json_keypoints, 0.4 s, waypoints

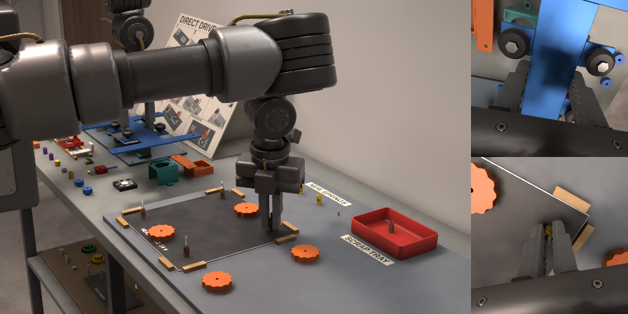R 535 -79 898, 6 8 -100, 75 -66 0, 9. L 402 277 975, 0 0 -100, -99 -13 0, 44. Camera 15 -1104 1456, 38 86 -36, 91 -41 -1
{"right": {"points": [527.3, -88.4, 1017.7, 523.9, -69.8, 898.3, 545.7, -89.0, 898.2]}, "left": {"points": [402.2, 277.0, 1094.6, 370.9, 272.4, 974.6, 433.9, 280.7, 974.7]}}

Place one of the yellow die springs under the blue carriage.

{"right": {"points": [527.2, -88.4, 1013.5, 525.5, -71.0, 894.1, 544.5, -87.7, 894.1]}, "left": {"points": [402.2, 276.9, 1095.5, 375.9, 272.9, 975.5, 429.1, 279.9, 975.6]}}
